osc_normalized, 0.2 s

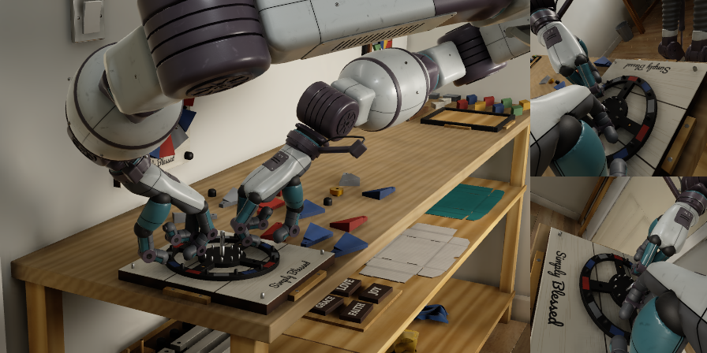R 525 222 30, 8 -1 -100, 30 95 2, 13, tips 24 34 134, 26 82 135, 9 54 93. L 572 388 31, 7 1 -100, 25 97 3, 13, tips 24 -35 134, 26 -82 135, 9 -54 93. Base. Camera -402 1255 531, 65 -72 -27, -74 -67 2

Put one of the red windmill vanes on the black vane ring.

[-0.020, -0.015, 0.187, 0.000, 0.000, 0.000, 0.64, -0.001, -0.044, 0.000, -0.006, 0.048, 0.000, 0.000, 0.000, 0.000, 0.006, -0.021, 0.245, -0.014, 0.001, 0.014, 0.65, -0.001, 0.044, 0.000, -0.006, -0.037, 0.000, 0.000, 0.000, 0.000, 0.000, 0.000, 0.000]
